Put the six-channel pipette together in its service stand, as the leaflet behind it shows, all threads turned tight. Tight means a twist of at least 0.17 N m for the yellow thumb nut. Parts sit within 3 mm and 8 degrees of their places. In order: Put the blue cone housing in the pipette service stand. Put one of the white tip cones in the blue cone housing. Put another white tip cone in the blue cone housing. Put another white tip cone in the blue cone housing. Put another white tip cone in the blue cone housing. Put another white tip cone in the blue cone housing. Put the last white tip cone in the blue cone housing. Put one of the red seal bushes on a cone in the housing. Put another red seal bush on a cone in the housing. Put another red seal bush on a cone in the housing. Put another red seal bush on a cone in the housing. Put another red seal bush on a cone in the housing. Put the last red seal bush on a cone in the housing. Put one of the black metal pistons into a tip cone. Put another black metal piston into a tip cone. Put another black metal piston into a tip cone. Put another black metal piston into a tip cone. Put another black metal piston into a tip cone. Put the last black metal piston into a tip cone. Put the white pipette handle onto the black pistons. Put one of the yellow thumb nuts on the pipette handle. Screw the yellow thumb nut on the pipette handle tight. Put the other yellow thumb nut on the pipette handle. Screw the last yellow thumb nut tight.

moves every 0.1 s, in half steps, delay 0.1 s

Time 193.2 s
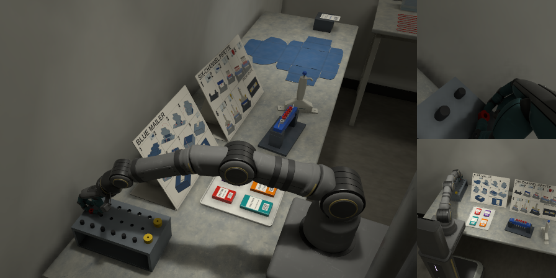C539 R418729437491600495407493536004t515527591i515550592m505536562e522663421

Rt500502498i500497497m500500498
Rt501505497i501495496m500500497
hold
Rt501506498i501493498m500500497
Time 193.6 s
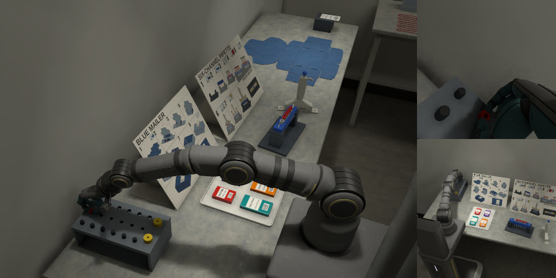C539 R418730437491600495407494536003t515527589i515549591m505536560e522663421

R501492502m500500497
R501482502
R507462502m500500497
R519434504500502500500
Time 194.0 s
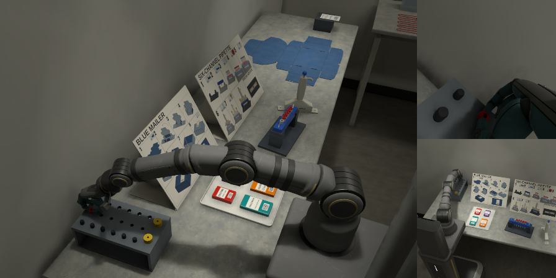C539 R418728437491600495407494536003t515527590i515549592m506536556e522661421

R539412513499502498500
R566404522i501494496m500501498
R591412532499502496500
R610426537498502494500
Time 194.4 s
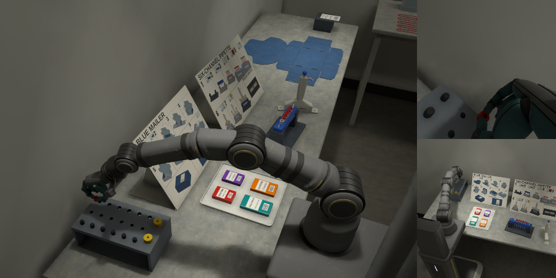C539 R426714440492600495407494537004t515527590i515549591m506537554e529645422

R622438539497502493500
R627450542496502491500
R630458545498502490500
R631464547498502490500
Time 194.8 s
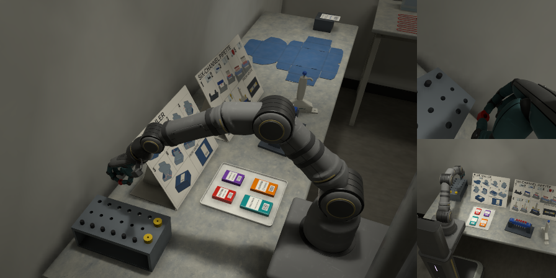C539 R446705447495600494408498538004t515527590i515549591m506537553e543628424

R631470551498502490500
R628474556496502491500
R627480563496502491500
R625486570496502491500
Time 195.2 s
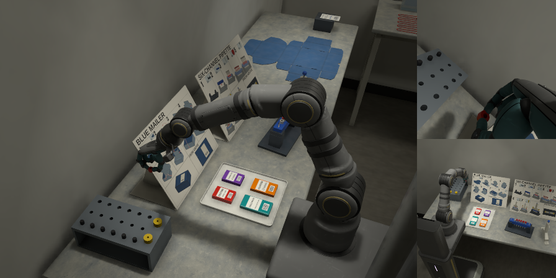C539 R467700456500600493408502540004t515527590i515549591m506537553e558619426

R621492576496502491500
R618496579497504493500
R615498583497504493500
R614500585
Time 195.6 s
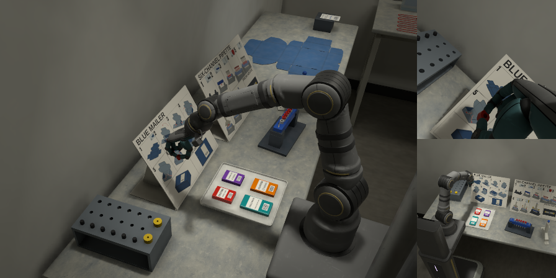C539 R486699468504600491409507541004t515527590i515549591m506537553e569616426

R612502588500502496500
R611506590500502496500
R609506591501504497500
R608508592
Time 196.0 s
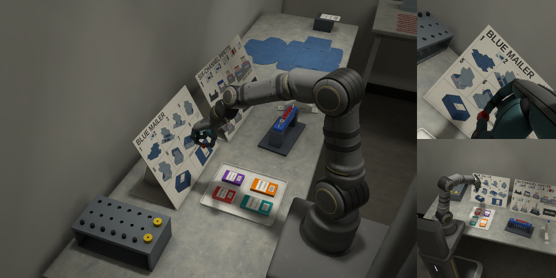C539 R504700483506599491410509543004t515527590i515549591m506537553e574615428

R606510594503504501500
R607512596
R605512597503504503500
R605514597503504503500
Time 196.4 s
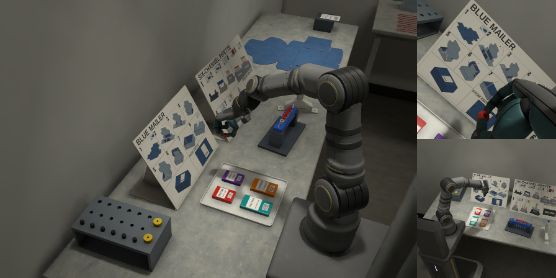C539 R521701498504600492411507544004t515527590i515549591m506537553e576616432

R603516598506504504500
R603518598506502504500
R601520597505502507500
R601520598505504507500
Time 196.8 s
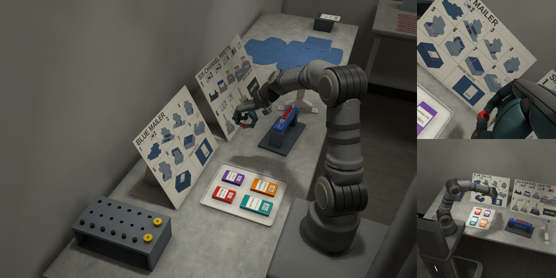C539 R538704515501600495411504546004t515527590i515549591m506537553e579619441

R601522598505504507500
R601524598507504506500
R601526597507504506500
R600530595507504506500
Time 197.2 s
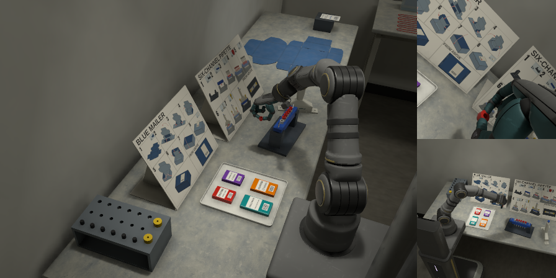C539 R552707529498600497412500548004t515527590i515549591m506537553e583624450

R597534592
R592538585504504505500
R581544572
R564550557503502503500
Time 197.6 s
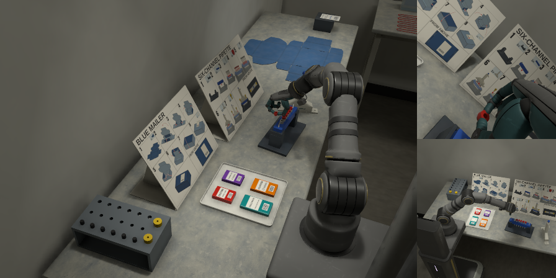C539 R569714545494600499413496549004t515527590i515549591m506537553e590637464

R544546537503502501500
R523530521
hold
hold
